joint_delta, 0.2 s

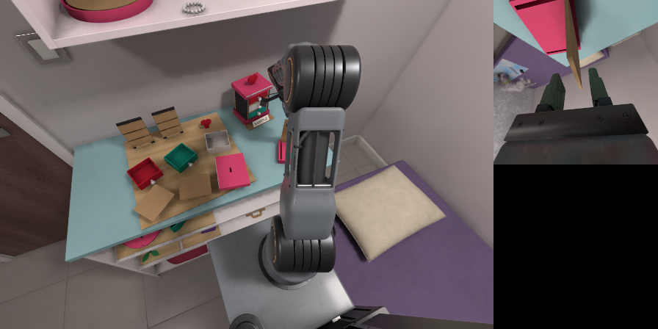R joints 21 29 98 -29 59 -68, 467 -242 972, -19 -38 -91, 90 -44 0, 40. Torso joints 496. Base. Camera 6 141 1511, 51 -20 -83, -37 -93 0

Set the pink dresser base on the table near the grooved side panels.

R513520514485466510500
